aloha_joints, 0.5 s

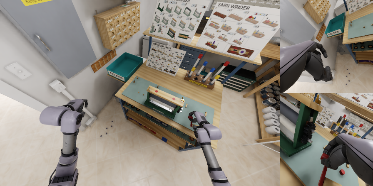R joints -5 27 97 19 -39 22, 515 -424 95, 29 11 -95, 94 -22 26, 16, tips 15 30 124, 22 61 125, 5 61 125, -12 42 56, -28 40 51. L joints 13 21 126 13 -99 17, 487 357 290, 4 3 -100, -99 -14 -4, 17, tips 16 -24 108, 23 -69 110, 5 -44 74, -11 -40 66, -27 -38 60. Torso joints 649. Base. Head 0 55. Camera 232 0 852, 57 0 -82, 0 -100 0
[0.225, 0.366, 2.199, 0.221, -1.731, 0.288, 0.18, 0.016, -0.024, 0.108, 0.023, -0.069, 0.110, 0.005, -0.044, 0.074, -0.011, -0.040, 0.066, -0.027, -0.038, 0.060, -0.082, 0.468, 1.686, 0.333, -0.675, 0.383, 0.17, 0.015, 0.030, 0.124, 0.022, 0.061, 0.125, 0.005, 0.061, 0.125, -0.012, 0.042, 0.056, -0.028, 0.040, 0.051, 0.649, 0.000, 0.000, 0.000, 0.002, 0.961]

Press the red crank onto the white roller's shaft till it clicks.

[0.226, 0.366, 2.199, 0.221, -1.731, 0.288, 0.18, 0.016, -0.024, 0.108, 0.023, -0.070, 0.110, 0.005, -0.044, 0.074, -0.012, -0.040, 0.065, -0.027, -0.038, 0.060, 0.010, 0.210, 1.604, -0.217, -0.703, 0.768, 0.02, 0.021, 0.071, 0.104, 0.020, 0.042, 0.117, 0.005, 0.039, 0.113, -0.012, 0.042, 0.056, -0.027, 0.040, 0.051, 0.649, 0.000, 0.000, 0.000, 0.002, 0.961]
